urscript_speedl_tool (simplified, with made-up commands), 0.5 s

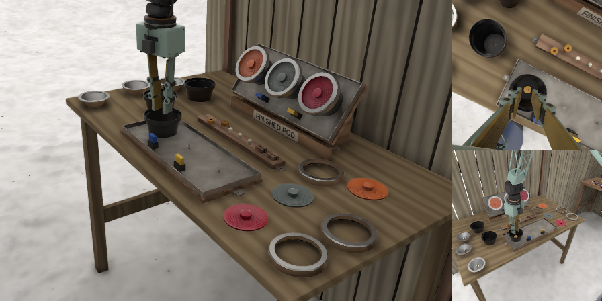R -168 570 1387, 0 100 0, 82 0 -58, 30. Base. Camera 679, 2 46 89, 100 -5 0

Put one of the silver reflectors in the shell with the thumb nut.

speedl(in_tool([0.017, -0.189, -0.095, -0.01, 0.01, -0.62]), a=5)
rq_move(213)
set_base([0.000, 0.000, 0.000])
